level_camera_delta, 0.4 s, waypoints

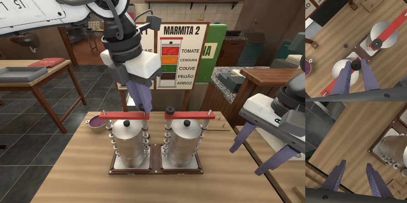R 251 309 156, 0 100 0, -50 0 87, 55. L -27 225 274, 14 97 20, 81 0 -59, 26. Base. Head 0 37. Camera 547, 0 61 80, 100 0 0

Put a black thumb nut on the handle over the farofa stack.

R500500500 L500511500500500500491 B500500500
